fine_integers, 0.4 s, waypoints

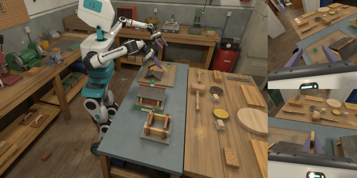R 559 59 184, 71 -11 -70, -15 -99 0, 15. L 594 470 206, 64 -45 -62, -57 -82 0, 89. Base. Camera 481 -1260 881, -10 80 -59, 99 12 1
55906,5878,18442,28346,-2173,12002,1539,59447,47027,20599,24977,-7806,12075,8875,0,0,0

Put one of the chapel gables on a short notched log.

55888,-1870,27453,28321,-2184,12002,4,59446,47024,20606,24986,-7804,12075,8875,-1,1,0
